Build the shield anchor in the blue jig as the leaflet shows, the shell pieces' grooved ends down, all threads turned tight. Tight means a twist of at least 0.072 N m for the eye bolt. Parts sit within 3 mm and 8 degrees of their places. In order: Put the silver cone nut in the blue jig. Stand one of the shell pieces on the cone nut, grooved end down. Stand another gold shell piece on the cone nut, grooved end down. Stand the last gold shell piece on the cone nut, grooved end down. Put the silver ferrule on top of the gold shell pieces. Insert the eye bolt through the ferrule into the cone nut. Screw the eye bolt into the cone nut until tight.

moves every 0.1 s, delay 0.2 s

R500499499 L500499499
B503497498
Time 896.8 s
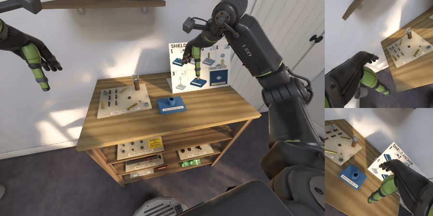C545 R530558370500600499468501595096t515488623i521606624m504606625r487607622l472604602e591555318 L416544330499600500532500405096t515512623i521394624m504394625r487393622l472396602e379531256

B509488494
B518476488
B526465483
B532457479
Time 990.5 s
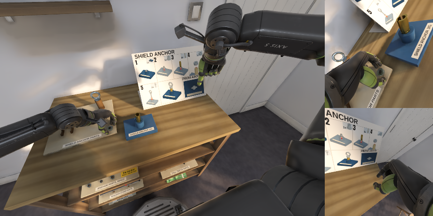C545 R539563351494600503543500590009t515530624i515563625m507544574r490540566l479539560e601520302 L435618335500600500475500403037t515480624i524427625m506427625r490460566l478461559e377560256

R521518504500465496500
R516517503501471497500
R511515501501477498500
R506511500500483498500
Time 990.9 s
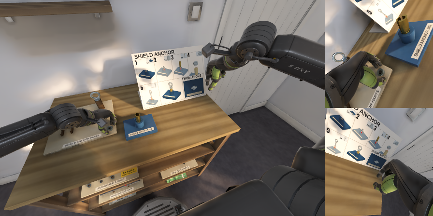C545 R550571354498600500491499600009t515530624i515563625m507544574r490540566l479539560e616538291 L435617335499600500475500403037t515480624i524427625m506427625r490460566l478461559e376560256

R503507500500489498500
R501503499500494499500
hold
hold
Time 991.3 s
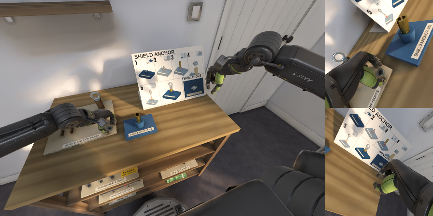C545 R552576354500600500468500595009t515530624i515563625m507544574r490540566l479539560e620545286 L435618335499600500475500403037t515480624i524427625m506427625r490460566l478461559e376560257

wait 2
R498499498 L499499499
hold
L498499499
hold
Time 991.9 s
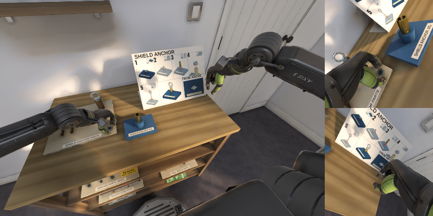C545 R552576354500600500468500595009t515530624i515563625m507544574r490540566l479539560e620545286 L434618336499600500475500403037t515480624i524427625m506427625r490460566l478461559e376560256

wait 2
Lt500495500i500505500m500504500
hold
Lm500504500
Lt500496500i500505500m500504500
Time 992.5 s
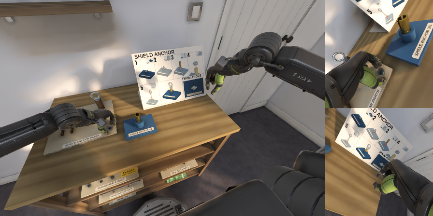C545 R552576354500600500468500595009t515530624i515563625m507544574r490540566l479539560e620545286 L434618336499600500475500403034t515478624i524429625m506428625r490460566l478461559e376560256

Li500505500m500504500
Lt499497500m500504500
Lt499496500i500505500m500504500
Li500505500m500504500
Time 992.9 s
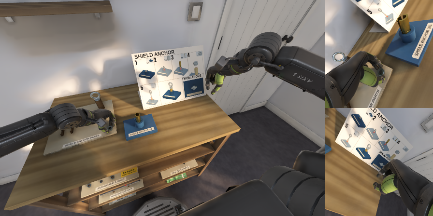C545 R552576354500600500468500595009t515530624i515563625m507544574r490540566l479539560e620545286 L434618336499600500475500403024t516473624i524434625m506433625r490460566l478461559e376560256

Lt500501500i500500499m501504500
Lt501497499i500501499m501500500r500500499
Lt501492498i499503499m500501499r500500498l500500499
Lt501490498r500500497l501500497
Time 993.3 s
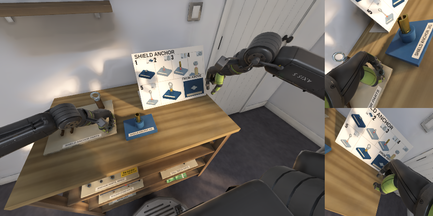C545 R552576354500600500468500595009t515530624i515563625m507544574r490540566l479539560e620545286 L434617336499600500475500403020t514473625i524437626m506437625r490460566l478461559e376560256

L500495498t501493499r500500497
L500489498t501495499m500502499r500500497
L504481500499496499500m500503499r500500497l500500498
L513473502496489498500t500495499r500500497l500499498e508486515
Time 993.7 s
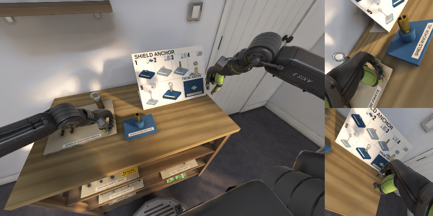C545 R552576354500600500468500595009t515530624i515563625m507544574r490540566l479539560e620545286 L434616335499600500475500403019t515471624i524437626m506436625r490460563l479461557e376559256

L526465504492482497500e518479530
R500499499 L539460507489476497500t500494498r500499498l500499498e530475542
L547463507487474498500t500493498i499504499r500499498l500499498e543475549
L549465509487474499500t501492498m500503499e550473547
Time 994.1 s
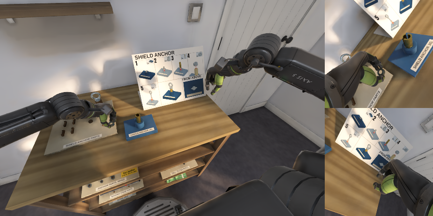C545 R552576354500600500468500595009t515530624i515563625m507544574r490540566l479539560e620545286 L443604337504600492495492400019t515471624i524437626m506436625r490460560l479460555e384551268

L545476506488477500500r499499498l500499498
L538484505490482500500r499499498
L526495503493487500500i500505499
L514502502496492501500
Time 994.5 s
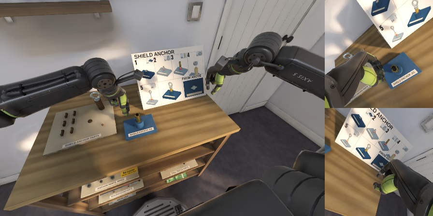C545 R552576354500600500468500595009t515530624i515563625m507544574r490540566l479539560e619545286 L461592339510597478528476407019t515471624i524437626m506436625r490459558l478459553e400543282

L506505500498496501500r500499499l500499499
L502503499499498500500
hold
hold
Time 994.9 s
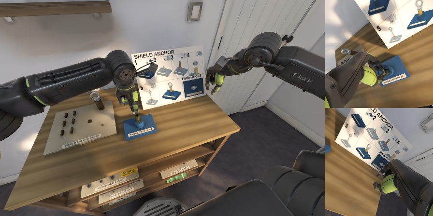C545 R552576354500600500468500595009t515530624i515563625m507544574r490540566l479539560e619545286 L469592341513595472541469414019t515471624i524438626m506436625r490458557l478459551e410542288

hold
hold
L499500500501499497500
L498502501501498495500
L498504501501499496500
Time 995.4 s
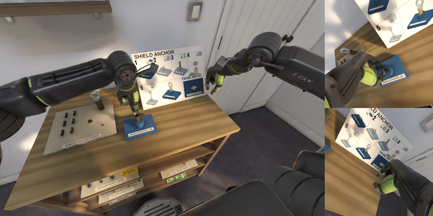C545 R552576354500600500468500595009t515530624i515563625m507544574r490540566l479539560e619545286 L470592341513595472541469414019t515471624i524438626m506436625r490457556l478458551e411543288

L499505499
L501503496
L502500494502500501500
L502500493509499504500
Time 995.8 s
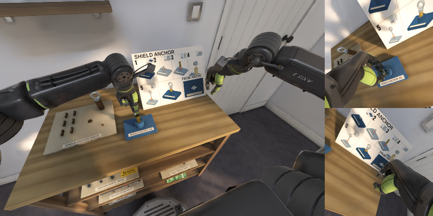C545 R552576354500600500468500595009t515530624i515563625m507544574r490540566l479539560e620545286 L470594341519595473541468415019t515471624i524438626m506436625r490457556l478458551e409545287

L502502493516499508500
L501502494518500509500
L501502495516500508500e501494500
L500502497510500504500e501496500
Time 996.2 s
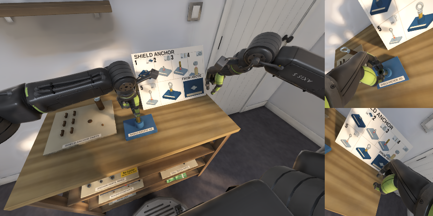C545 R552576354500600500468500595009t515530624i515563625m507544574r490540566l479539560e619545286 L471595339511599489543485411019t515471624i524438626m506436625r490457556l478458551e407544286

L500502499
L499501500
hold
hold
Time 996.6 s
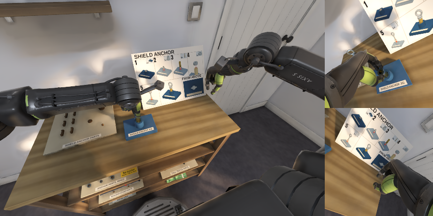C545 R552576354500600500468500595009t515530624i515563625m507544574r490540566l479539560e619545286 L471596339506600501543499410019t515471624i524438626m506436625r490457556l478458551e407543286

hold
hold
Lt500496499i499502499m500502499
Lt500501500i500501500m500501500
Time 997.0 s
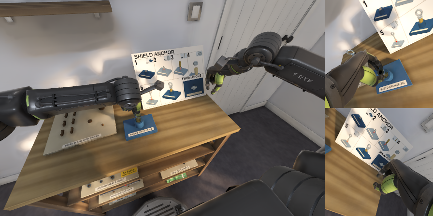C545 R552576354500600500468500595009t515530624i515563625m507544574r490540566l479539560e619545286 L471597339506600501543498410019t515471624i524438626m506436625r490457556l478458551e407543286

Lt500502500i500498500m500498500
Lt500504500i500496500m500495500
Lt500507500i500489500m500491500r500501502l500501501
Lm500493500r500501504l501502505
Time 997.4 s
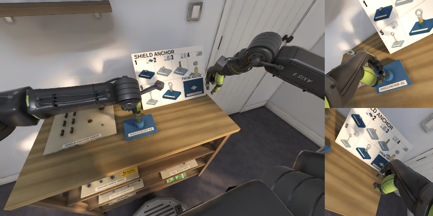C545 R552576354500600500468500595009t515530624i515563625m507544574r490540566l479539560e619545286 L471597339506600501543498410023t515473624i524436626m506434625r490457556l478458551e408543286

Lt500504500i500494500l500501503
Lr500501506l501502505
Ll500500503
Lr500501505
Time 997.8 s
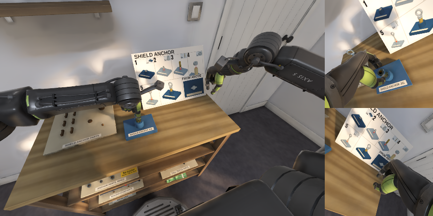C545 R552576354500600500468500595009t515530624i515563625m507544574r490540566l479539560e619545286 L471597339506600501543498410036t515479624i524427626m506427625r490459560l478459554e408543286

L499495499r500500502l500500502
L498488499500500501500r500500502
L488481504502500502500r500500501
L473479512504501502500l501500501
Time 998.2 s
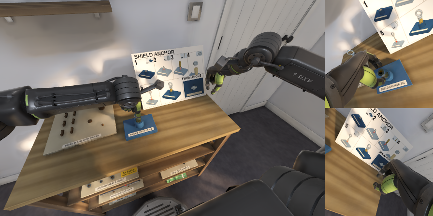C545 R552576354500600500468500595009t515530624i515563625m507544574r490540566l479539560e619545286 L470595339506600501543498410037t515479624i524427626m506427625r490460565l478460558e408543286

L459481520505502503500
L452484524506502503500e475494482
L450487525507502504500l500501501e477495482
L449488525507501504500
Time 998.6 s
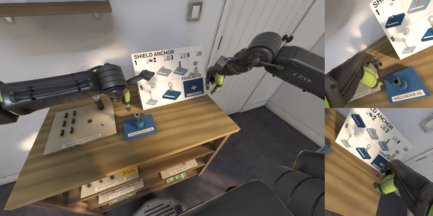C545 R552576354500600500468500595009t515530624i515563625m507544574r490540566l479539560e619545286 L455587348501600508541507409037t515479624i524427626m506427625r490460566l479460559e399539280

L449491525507501504500
L448495526507502504500
L450498525506502504500
L454501523506501504500e490506491
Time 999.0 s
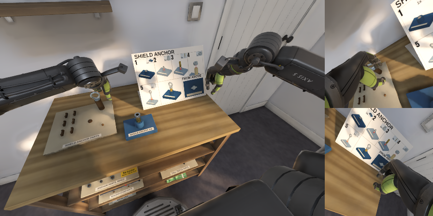C545 R552576354500600500468500595009t515530624i515563625m507544574r490540566l479539560e620545286 L435583359496599517539517409037t515479624i524427626m506427625r490460566l479461560e392539275

L461505519506501503500e493505494
L469507515505501503500
L479508509
L488506505502500501500
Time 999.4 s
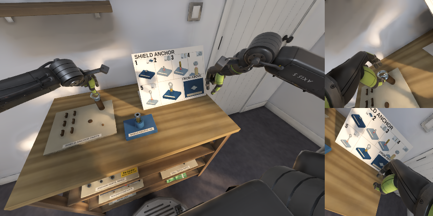C545 R552576354500600500468500595009t515530624i515563625m507544574r490540566l479539560e620545286 L416585369491597524535526410037t515479624i524427626m506427625r490460566l478461560e387542270

L494504502
hold
L499500499501500500500
hold
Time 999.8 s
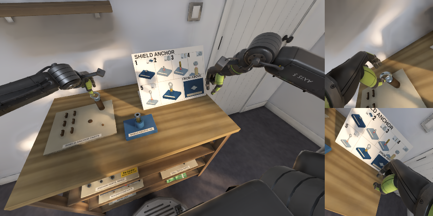C545 R552576354500600500468500595009t515530624i515563625m507544574r490540566l479539560e620545286 L411588372490596526535528411037t515479624i524427626m506427625r490460566l478461560e386544270

hold
hold
L499504497t500495500i499506499m500504500
L499511497
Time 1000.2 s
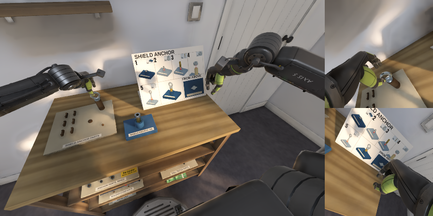C545 R552576354500600500468500595009t515530624i515563625m507544574r490540566l479539560e620545286 L411588372490596527535529411037t515479624i524427626m506427625r490460566l478461560e386545270

L499514497i500505500m500504500
L499514498500499501500t501498500i500501500m500501500
L499510498t501494499i500502500m500502500r500500498l500499498
L500507498500500500500t500499500i500501500m500501500r500500499l501500500
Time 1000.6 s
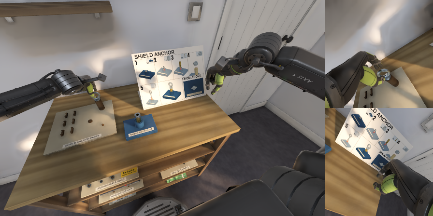C545 R552576354500600500468500595009t515530624i515563625m507544574r490540566l479539560e620545286 L411593371489596527535529411027t515475624i524433625m506431625r490460566l478461560e386547270

Lt500495499i500503500m500503500r500500498l501500499
Lt500502500i500499500m500500501r500500501l500500501
hold
Lt500503501m500499500l500500501
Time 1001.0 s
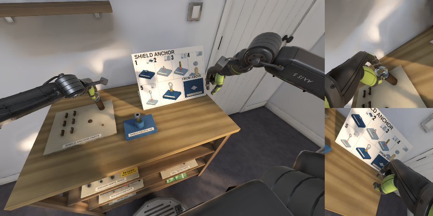C545 R552576354500600500468500595009t515530624i515563625m507544574r490540566l479539560e620545286 L411596371489596527535529411021t515471624i524435625m506433625r490460565l479461559e386549270

Lt500498501i500504501m500506500
Lm500506500
Lt500495500i500505500
Lt500495500i500507500m500506500
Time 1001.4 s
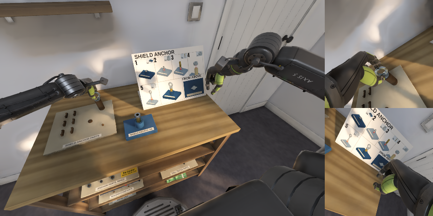C545 R552576354500600500468500595009t515530624i515563625m507544574r490540566l479539560e620545286 L411596371489596527535529411020t515471625i524436626m506437626r490460566l479461560e386549270

Lt500495500i500507500m500506500
Lt500496500i500506500m500506500
Lt500495500i500508499m500506499
Lt500495500i500507499m500506499
